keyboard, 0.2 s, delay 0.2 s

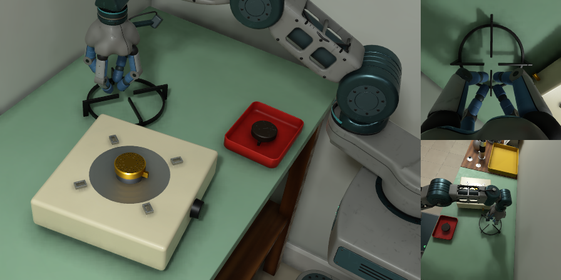R -128 829 1073, 0 100 0, -33 0 -94, 21, tips 0 -20 158, 20 0 157, 0 20 157, -19 0 158. Camera 912, 7 67 74, 99 -10 0

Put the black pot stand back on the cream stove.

> d1 f16 x1
